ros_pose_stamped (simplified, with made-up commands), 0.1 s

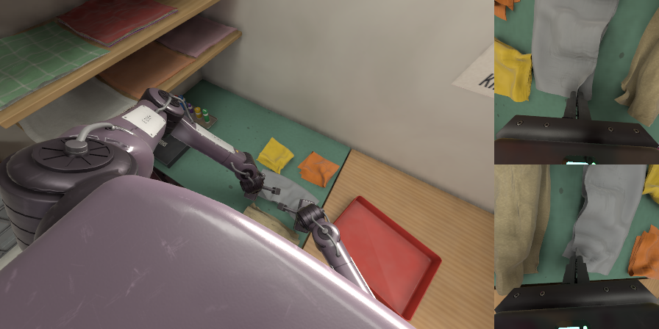R 424 -2 34, 31 10 -95, 90 29 33, 2. L 424 207 30, 32 7 -94, -93 -19 -33, 2. Base. Head 35 59. Camera 111 40 837, 42 29 -86, 57 -82 0
right_pose: {position: {x: 0.4241, y: -0.0020, z: 0.0340}, orientation: {x: 0.581, y: 0.797, z: 0.133, w: 0.098}}
right_gripper: {position: 0.0016}
left_pose: {position: {x: 0.4240, y: 0.2066, z: 0.0296}, orientation: {x: -0.763, y: 0.625, z: -0.105, w: 0.131}}
left_gripper: {position: 0.0019}
base: {forward: 0.0000, left: 0.0000, turn_left: 0.000}
head: {pan: 0.608, tilt: 1.037}

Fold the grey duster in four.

right_pose: {position: {x: 0.4236, y: 0.0067, z: 0.0311}, orientation: {x: 0.591, y: 0.783, z: 0.152, w: 0.117}}
right_gripper: {position: 0.0000}
left_pose: {position: {x: 0.4215, y: 0.2005, z: 0.0276}, orientation: {x: -0.754, y: 0.628, z: -0.125, w: 0.150}}
left_gripper: {position: 0.0000}
